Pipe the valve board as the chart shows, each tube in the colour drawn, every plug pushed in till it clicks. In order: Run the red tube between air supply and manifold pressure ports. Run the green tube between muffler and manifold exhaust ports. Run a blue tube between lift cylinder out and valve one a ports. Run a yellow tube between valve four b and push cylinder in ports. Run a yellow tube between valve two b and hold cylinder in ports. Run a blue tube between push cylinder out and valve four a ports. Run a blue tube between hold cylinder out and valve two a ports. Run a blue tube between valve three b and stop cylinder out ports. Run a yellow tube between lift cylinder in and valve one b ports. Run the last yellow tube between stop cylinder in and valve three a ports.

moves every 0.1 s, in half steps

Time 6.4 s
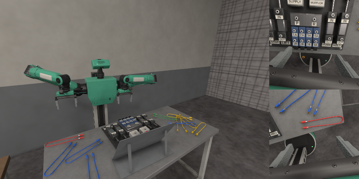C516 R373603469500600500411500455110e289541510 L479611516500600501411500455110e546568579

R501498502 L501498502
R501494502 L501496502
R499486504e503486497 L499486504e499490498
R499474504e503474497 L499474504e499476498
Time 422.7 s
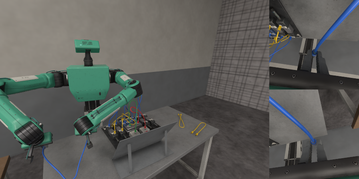C516 R378623390477581554409502458012e315546405 L427622420475567570406499467012e500557449

R489444485479516492500 L481448514488490514500e533476513
R488436481476518491500 L477438513486488517500e534472516
R487432479476518491500 L476432516487486519500e540474521
R487430477476518491500 L476430516486486521500e543478524
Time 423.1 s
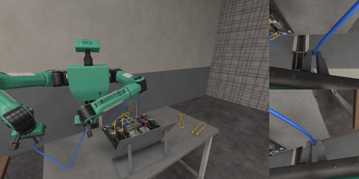C516 R375610385488590542405502470012e304538409 L422609423462569561410485460012e508551453

R486430475474520489500 L475428514486486521500e539480523
R486428475474520489500 L475428514486486521500e537480524
R485430478474518491500 L476432516486486521500
R487434479476516491500e470476524 L479438513489488518500
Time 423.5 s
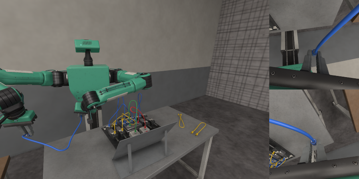C516 R371596379500597524402504483012e293532416 L416594425445568548418467454012e517546458

R490444482481514491500e474478523 L482448510490490514500
R491456486486512494500 L486460509493492511500
R495470491488508495500 L492472509494494508500
R499482496 L497484505
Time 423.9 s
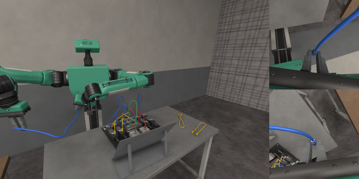C516 R369586376507599512401508491012e288529421 L413586427437566540424457451013e521544461

R501492502498502501500 L501494504499500503500
hold
hold
L501498504
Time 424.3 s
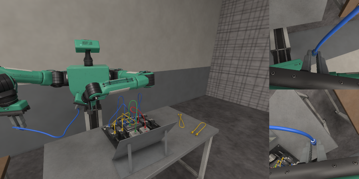C516 R369585375507599511401508492012e288529421 L413585427436566540424456451013e521544462

hold
hold
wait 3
B500501500
B498504500
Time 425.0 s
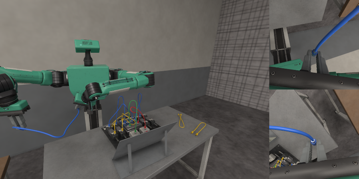C516 R369585376507599512401508492012e288529421 L413585427436566540424456451013e521544462

B495510500
B492516500
B489521500
B486526500
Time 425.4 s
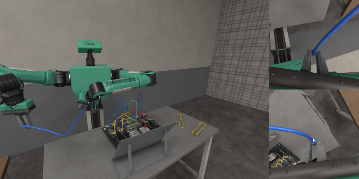C516 R374585381507599512401508492012e293528426 L418585432436566540424456451013e527544467

B483532500
B480537499
B478542499
B476546500
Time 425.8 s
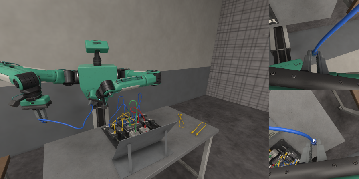C516 R386585393507599512401508492012e305528439 L429585444436566540424456452013e538544480

B474550500
B472553500
B470557500
B468559500
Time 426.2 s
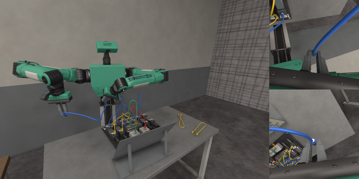C516 R404585412507599512401508492012e323528458 L447585463436566540424456452013e556544498

B467562500
B467563500
B467564499
B466565499
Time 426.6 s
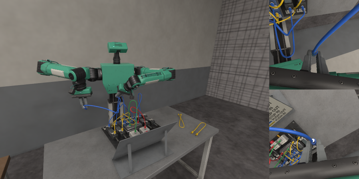C516 R425585435507599511401508492012e343528480 L468585486436566540424456452013e577544520

B465565500
B466565500
B467564500
B467562500
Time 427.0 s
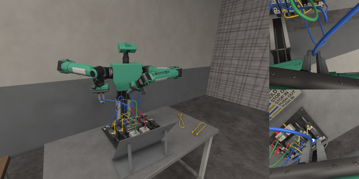C516 R446585458507599511401508492012e365529503 L490585509436566540424456452013e599544543

B468560500
B469558499
B471555499
B473551500
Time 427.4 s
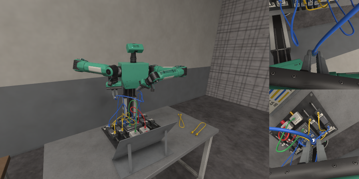C516 R466585479507599511401508492012e384529524 L509585530436566541424456452013e618544564

B475548500
B477544500
B480539500
B482534500
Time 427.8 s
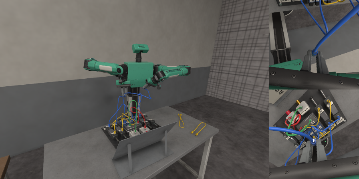C516 R481585494507599511401508492012e400529540 L525585545436566540424456452013e633544579

B484529500
B487524500
B491518500
B494512500
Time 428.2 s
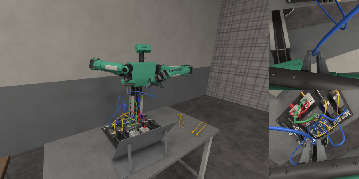C516 R489585504507599511401508492012e408529549 L533585554436566540424456452013e641544588

B497506500
hold
hold
hold
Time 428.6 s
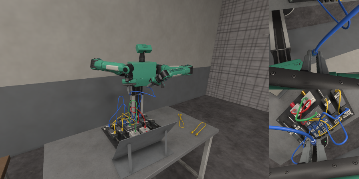C516 R490586504507599512401508492012e409529550 L534585555436566541424456452013e642544589

hold
hold
hold
hold
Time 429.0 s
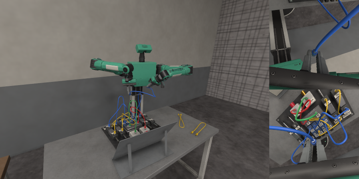C516 R490585504507599511401508492012e409529550 L534585555437566541424456452013e642544590

hold
hold
hold
hold
hold
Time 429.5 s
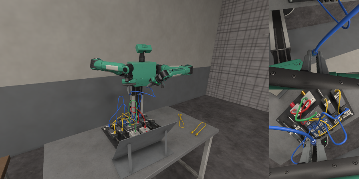C516 R490585504507599511401508492012e409529550 L534585555437566541424456452013e642544589

hold
hold
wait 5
R499490511498494494500 L501514502494502500500
R495482518496488489500 L500532500485504500500
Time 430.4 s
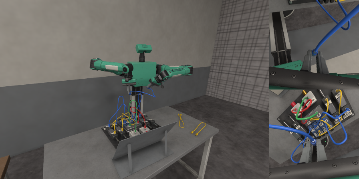C516 R490584505509599511401510489012e408529550 L534587555437567539423455454013e642545589

R491474524497484482500 L498550501477506499500
R491472530497478478500 L496562501470508499500
R489474533494474475500 L497572503466510500500e505516503
R491482532492474475500 L500576506466512498500
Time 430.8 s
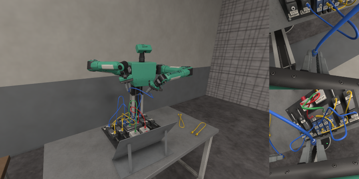C516 R487580511524597510407526472012e399533557 L533602555440575528421447470013e643548590

R494494529490474476500 L501574510466512498500
R496506526487472477500 L500572513465514496500
R497514524483472480500e465524530 L498570513465514496500
R496520522480474483500e468518531 L493564513467514494500
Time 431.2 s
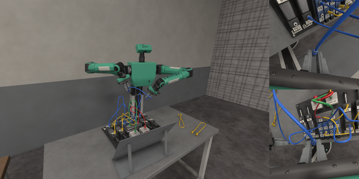C516 R486581516537593506420535451012e390539564 L532618557444582514417444493013e644552590

R495520518475474487500e470522530 L493560511469514493500
R493518517473476487500e474528529 L494556508468514491500
R494516514474476489500e475522529 L497546503467514489500
R495520516472476490500 L498534501467514489500
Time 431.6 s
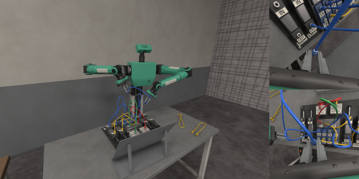C516 R485586519545589495434529430012e383544571 L531629557451587499414452515013e641551588

R491526519469482493500 L497524499467512487500
R486536528467490496500 L499518498466508485500
R478552538468504499500 L497514499466508485500e472476484
R473566542471514501500 L498512494466510485500
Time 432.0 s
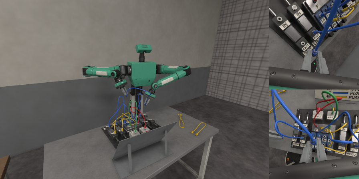C516 R481596525547585476437513423012e376550583 L530633556459589480411467532013e636546585

R482582531477510499500 L498512492467510487500
R496596514482502497500 L497512490467508487500
R503606503489498497500 L496512489467506487500
R504608501491498499500 L498510488467502487500e474520485
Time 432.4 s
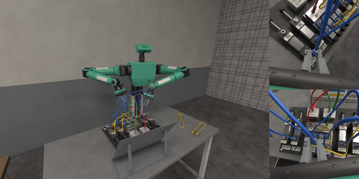C516 R479618527547581465436505424012e373555589 L529637554467586461411485543013e632549582

R502606499489498499500 L500506494469494487500e474528485
R501604502489496497500 L504506499469486489500
R501600504 L505528503477486495500
R501590504496500499500e522510457 L505552503485490498500e479560494
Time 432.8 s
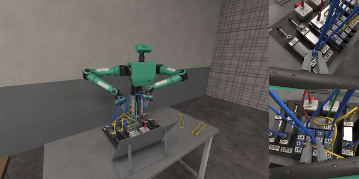C516 R479640527549578461437501422012e375557583 L529642553476579443407499537013e627558580

R503570501 L505556503491494499500
R501546502 L503544503
R500524506 L499524504
R501508504
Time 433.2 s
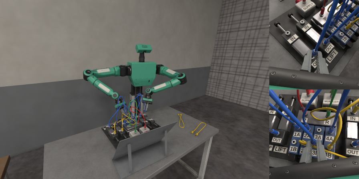C516 R479649527549577460437500422012e378559579 L530650553478577441407500536013e625567579

hold
hold
hold
hold
L503498501
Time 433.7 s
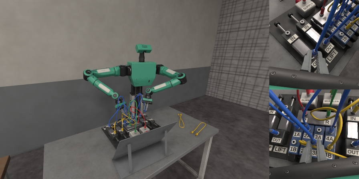C516 R479649527549577460437500422012e378559578 L530650553478578441407500536013e625567579

hold
hold
L501498502
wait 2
R498512501 L501514504495500504500
R494524502 L502526506491500505500
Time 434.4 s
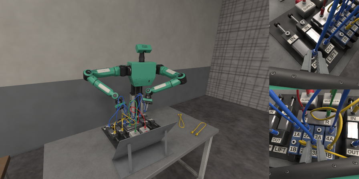C516 R479650527549577460437500422012e379560578 L530651553477577440407500536013e626568580

R496526501 L504528505493500504500e505536509
R498520501e505514494 L503522503495500504500e499520504
R501518502e505514494 L501518504e499516503
R501516502e503512495 L501514502
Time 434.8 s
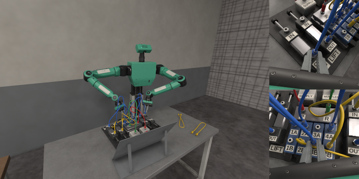C516 R478655527549577460437500422012e379562577 L530656553475574437407499536013e626574581

R501510502 L501510502
L501510502
hold
hold
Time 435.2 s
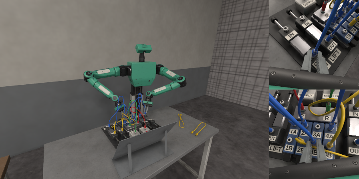C516 R478656527550577460437500422012e379563577 L530657553475574437407499536013e626575581

R501508502 L501504502
R501514502 L501510502
R501518502 L501514502
R501518502 L501516502
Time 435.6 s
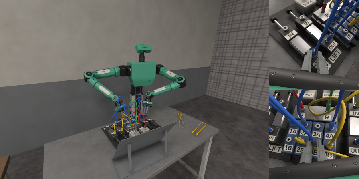C516 R478657527550577459437500422012e379563577 L530658553475573436407499536013e626576582

R501520502 L501518502
R501522502 L500520500
hold
hold
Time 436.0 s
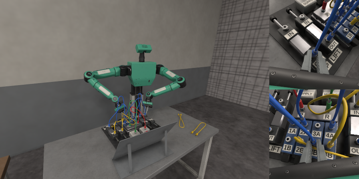C516 R478658527550576459437500422012e380564577 L530659553475573436407499536013e626578582

hold
R501508502 L501508502
R501504502 L501504502
R501500502 L501500502
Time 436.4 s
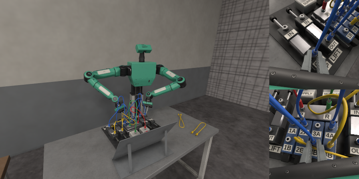C516 R478658526550577460437500422012e380564577 L530659553475573436407499536013e626578582

R501496502 L501498502
L501496502
hold
hold
hold
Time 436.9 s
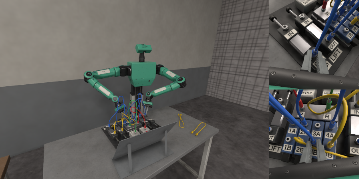C516 R478658526549578461437500422012e380564576 L530659553475574437407499536013e626577582

R501496502500500500516 L501496502500500500515
hold
hold
hold
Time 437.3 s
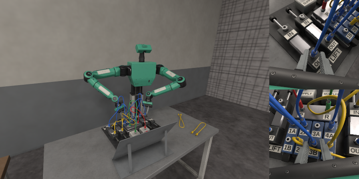C516 R478657526549577461437501422028e379563577 L530659553475574437407499536028e626577582

R501500504 L504496505
R499496504 L507484515e504486499
R496492508 L511466528e508476500
R495488510 L513442536e517464501
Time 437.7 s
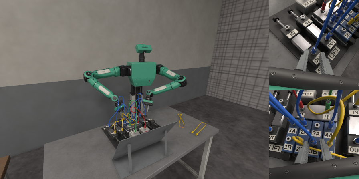C516 R477656527549578461437501422028e379563578 L532654557475574437407499536028e627574582

R493486513 L513420536e517450501
R491482511 L509404522e516434499
R489478512 L507400508500498500500e512424498
R490476514 L515410495504494505500e524430509
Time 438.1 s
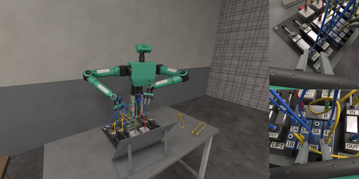C516 R475653529549578460437500422028e376561582 L533634560476574437406498535028e631561582

R490472514 L525428486508488512500e542450520
R491468511 L540464479512480517500e554484533
R492464509 L547496477513476521500e558510538
R498462507 L549510474513474523500e557522541
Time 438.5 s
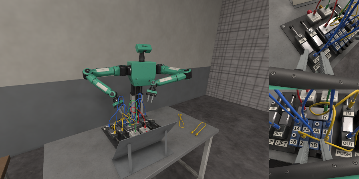C516 R473646531549578461437500422028e373558587 L542628555475576440403483519028e642555588

R499462504 L549512474515476522500e555520543
R499460503 L549510474516476524500e547516544
R501460502 L547510475514474525500
R501460502501500502500 L549512474513474523500
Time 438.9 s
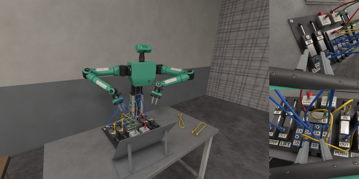C516 R473637531549578461437501422028e371557592 L552630549472578444406465498028e653559598

R501460502 L549512474515476522500
R500460500501502502500 L549510474515476522500
R501460502501502502500 L549510474515474522500
R501460502501502502500 L547508475513474523500e527506533
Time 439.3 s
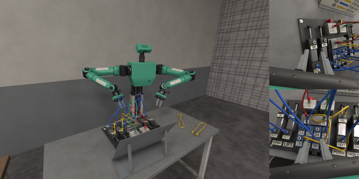C516 R473629531548579461436500423028e370556596 L562633543469579448416451476028e660563606

R501460502 L547510477513476523500e525504532
R501460502501500502500 L549510474515476522500e522502529
R501460502501502502500 L549510474515474522500
R500460500501502502500 L547510475515474522500
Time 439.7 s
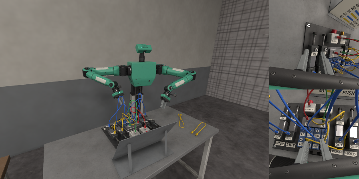C516 R472621531546580461435500424028e369556598 L572635537465579450432442455028e665564613

R501460502 L547510475515476522500
R501460502503502501500 L547508475513476523500
R501458502 L549510474513474523500
R501460502501502502500 L549510474515474522500e509502514
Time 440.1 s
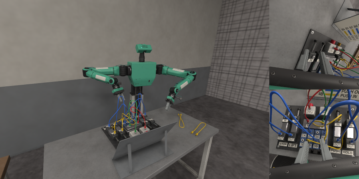C516 R472612531545581461434500425028e369555599 L582638531461578452453438437028e668566618

R501460502 L549508474515476522500e505500509
R500460500501500502500 L546508473513476523500e505506511
R500460500501502502500 L546508473513474523500
R502460499501502502500 L547508475515474522500
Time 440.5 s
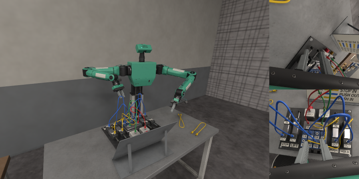C516 R472604530543581461433500425028e369555600 L592640525456576453477440424028e669567620

R504462499501502502500 L547510475515476522500
R506462494501502502500 L546510473515476522500
R508462491501502502500 L548508472515474522500
R512464490501502504500 L546508473513474523500
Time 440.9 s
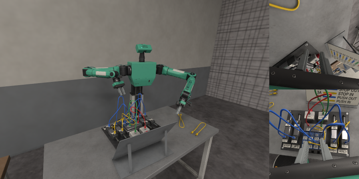C516 R473596528542582461432499426028e370555597 L603642518452574453502448415028e670571622

R513464488 L547508475513474523500
R517466486499502503500 L547508475515476522500
R516470484 L546508473515476522500
R517472482499502503500 L546508473513474523500
